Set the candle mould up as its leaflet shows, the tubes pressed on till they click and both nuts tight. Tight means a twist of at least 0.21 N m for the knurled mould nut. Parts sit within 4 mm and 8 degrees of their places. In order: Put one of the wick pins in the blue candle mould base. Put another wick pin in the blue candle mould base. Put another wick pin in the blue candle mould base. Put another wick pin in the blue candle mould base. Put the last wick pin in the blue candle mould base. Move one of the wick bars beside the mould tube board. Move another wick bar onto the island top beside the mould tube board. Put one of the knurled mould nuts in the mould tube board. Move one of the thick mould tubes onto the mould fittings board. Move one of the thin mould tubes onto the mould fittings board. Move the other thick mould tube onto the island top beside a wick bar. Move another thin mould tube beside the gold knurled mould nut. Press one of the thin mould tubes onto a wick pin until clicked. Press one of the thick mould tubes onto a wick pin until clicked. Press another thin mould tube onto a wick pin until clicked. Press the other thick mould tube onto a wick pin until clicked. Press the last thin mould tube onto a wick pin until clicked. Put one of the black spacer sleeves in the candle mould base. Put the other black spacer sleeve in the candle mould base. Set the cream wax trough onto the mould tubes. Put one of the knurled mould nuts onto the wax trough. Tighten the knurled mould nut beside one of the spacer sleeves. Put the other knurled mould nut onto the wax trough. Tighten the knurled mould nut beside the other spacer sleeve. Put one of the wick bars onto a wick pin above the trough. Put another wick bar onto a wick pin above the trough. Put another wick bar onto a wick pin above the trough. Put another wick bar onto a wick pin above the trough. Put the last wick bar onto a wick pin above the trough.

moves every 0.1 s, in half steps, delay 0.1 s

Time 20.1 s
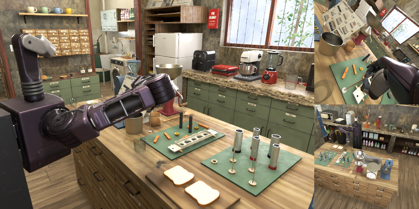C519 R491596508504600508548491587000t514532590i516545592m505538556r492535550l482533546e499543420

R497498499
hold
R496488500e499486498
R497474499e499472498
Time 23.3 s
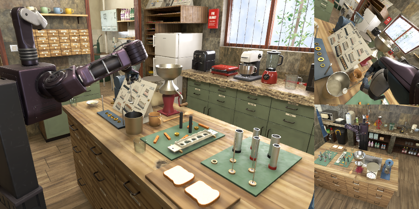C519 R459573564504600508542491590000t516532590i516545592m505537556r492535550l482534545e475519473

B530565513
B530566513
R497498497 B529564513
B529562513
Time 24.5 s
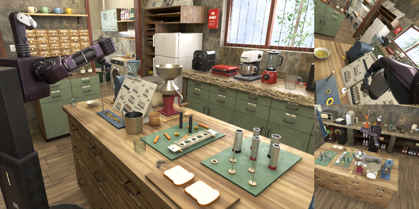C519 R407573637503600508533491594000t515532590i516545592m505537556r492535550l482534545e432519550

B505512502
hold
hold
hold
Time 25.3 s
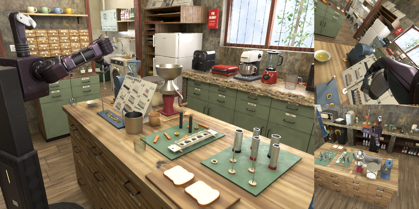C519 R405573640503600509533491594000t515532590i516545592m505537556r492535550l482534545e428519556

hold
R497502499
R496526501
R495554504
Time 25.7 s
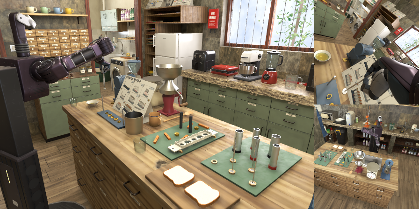C519 R405574640503600509533491594000t515532590i516545592m505537556r492535550l482534545e428519556

R493586504
R494604506
R492618507500498500500e505562532
R492620507e501564534
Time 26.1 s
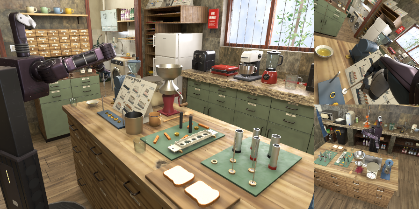C519 R404591642503600508533491594000t515532590i516545592m505537556r492535550l482534545e429527560

R491614505e498568532
R493606504e498566526
R495582504
R494558502
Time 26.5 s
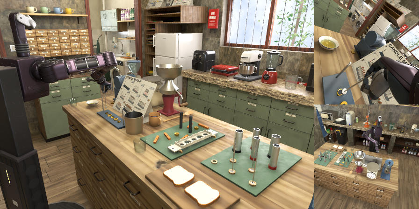C519 R403613643503600508532491594000t515532590i516545592m505537556r492535550l482534545e429540566

R496532499t501502500i501496498
R496514499
hold
hold
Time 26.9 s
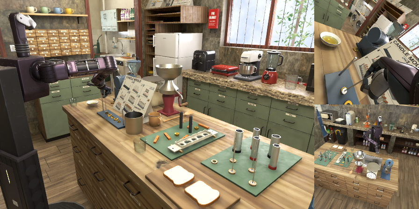C519 R403619643503600508532491594000t515531591i516544592m505537556r492535550l482534545e429546568

hold
hold
hold
R500500500t500504498i500497498
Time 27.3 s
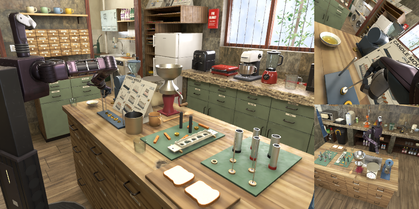C519 R403619643503600509532491594000t515531591i516544592m505537556r492535550l482534545e428546568

R501504502
R501508502
R499508503
R498506501
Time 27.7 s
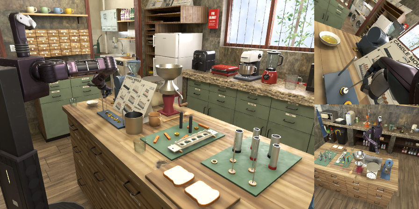C519 R404620644503600509532491594000t515531590i516544592m505537556r492535550l482534545e428546568

R498502501
hold
hold
R497500499
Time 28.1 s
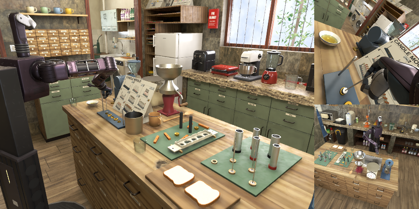C519 R404621644503600509532491594000t515531590i516544592m505537556r492535550l482534545e428547568

hold
R497502499
hold
R497502499
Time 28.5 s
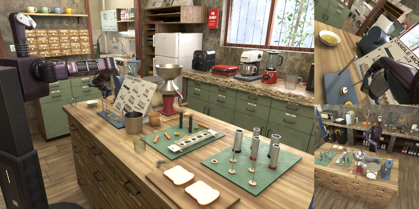C519 R404621644503600509532491594000t515532590i516544592m505537556r492535550l482534545e428547568

R497498499
hold
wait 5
R496496499
hold
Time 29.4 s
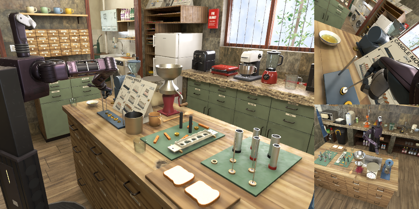C519 R404621644503600509532491594000t515532590i516544592m505537556r492535550l482534545e428547568

hold
hold
R498498501
hold
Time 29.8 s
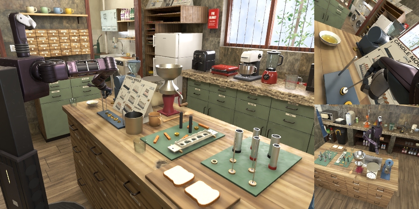C519 R404621644503600509532491594000t515532590i516544592m505537556r492535550l482534545e428547568

hold
hold
hold
R493498498
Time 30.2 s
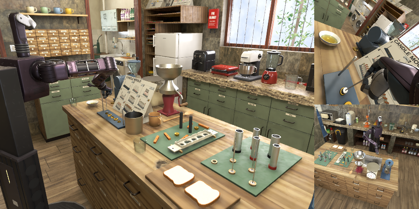C519 R404620644503600509532491594000t515532590i516544592m505537556r492535550l482534545e428547568

hold
R493500498
R496502499
R497502499
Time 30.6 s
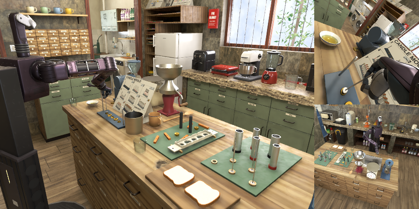C519 R403621644503600509532491594000t515532590i516544592m505537556r492535550l482534545e428547568

R497502499
R497502499
hold
R498502501
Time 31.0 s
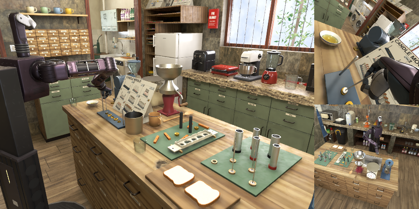C519 R403621644503600509532491594000t515532590i516544592m505537556r492535550l482534545e428548568

hold
R497502499
R497502499
R497502499
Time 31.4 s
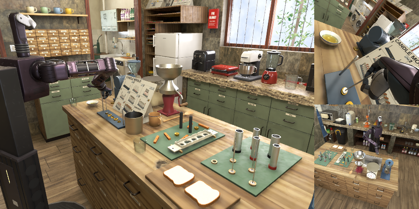C519 R403622644503600509532491594000t515532590i516544592m505537556r492535550l482534545e428548568

R497504499
R496504499
R496504499
hold
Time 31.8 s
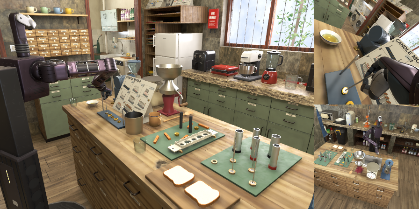C519 R403623644503600509532491594000t515532590i516544592m505537556r492535550l482534545e428549569

R497500499
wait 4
R498500501
R497498499
R497498499
hold
hold
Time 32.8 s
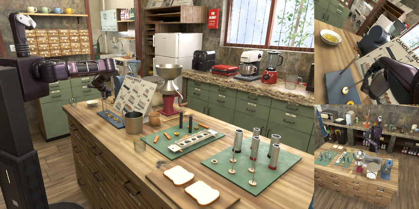C519 R403623644503600509532491594000t515532590i516544592m505537556r492535550l482534545e428549569

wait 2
Rt501502499i501498499
R497498499t500501500i500499500
R497496499t500499500i500501500
R498490501t500497500i499503500
R498474501t500495500i499505499
R497454499t500494500i499508500m500500502r500500502l500499502
R497434499t500497500i499506500r500498503l501498502
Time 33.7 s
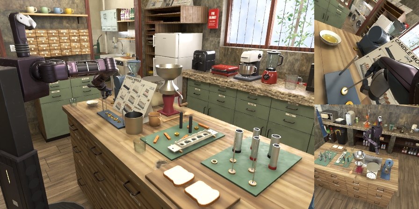C519 R403621644503600509532491594001t515529590i515547592m505537556r492535550l482534545e428548568

R497424499496500501500m500498504l501498503
R498440501489500504500m500499504r500499502e495446498
R496466501483500506500m500500504r500500502e490458508
R497486503m500500502l500500501e491474510
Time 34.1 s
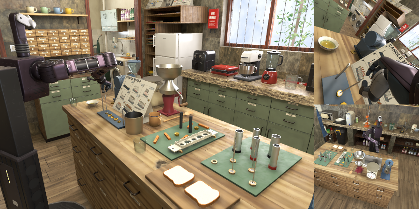C519 R403609644502600506532494594006t515526590i515553592m505536560r492533553l483532548e429539566

R496496501494500502500m500500502
R497498499m500500501r500501501
Rl500501501
hold
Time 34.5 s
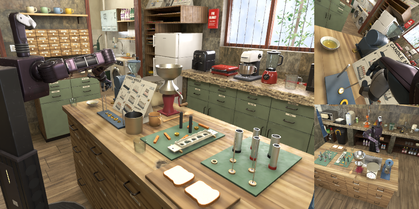C519 R403607644500600500532500595006t515526590i515553592m505536562r492533555l482532549e427536568

Rr500500501 E492500
Rl500500501 E469499
E435499
E403498
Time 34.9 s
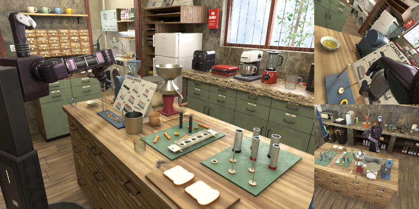C519 R403607644500600500532500595006t515526590i515553592m505536562r492534555l482533550e427536568

E382498
E378498
E392498
E423499
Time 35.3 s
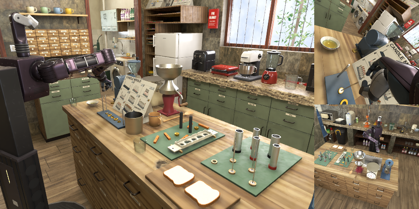C519 R403607644500600500532500595006t515526590i515553592m505536562r492534556l482532550e427536568

hold
hold
hold
hold
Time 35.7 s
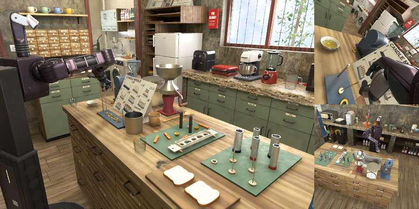C519 R403607644500600500532500595006t515526590i515553592m505536562r492534556l482532550e427536568

hold
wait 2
B499499500
B498496500
B496490500
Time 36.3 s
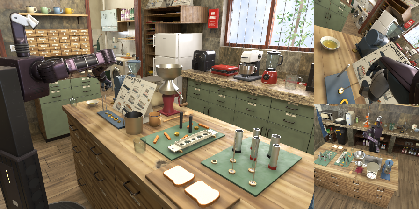C519 R403607644500600500532500595006t515526590i515553592m505536562r492534556l482532550e427536567

B493485500
B490480500
B488475500
B486470500
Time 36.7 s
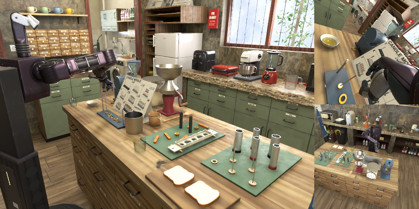C519 R407607639500600500532500595006t515526590i515553592m505536562r492534556l482532550e431536562

B484466500
B482461500
B480457500
B478454500
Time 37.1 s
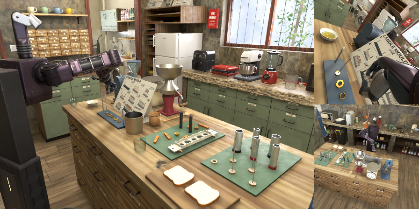C519 R416607626500600500532500595006t515526590i515553592m505536562r492534556l482532550e441536549

B476450500
B475447500
B474444499
B473441499
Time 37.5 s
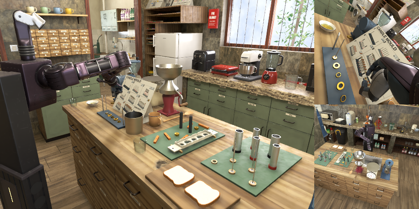C519 R430607607500600500532500595006t515526590i515553592m505536562r492534556l482532550e454536531

B472439500
B470437500
B469436500
B470435500
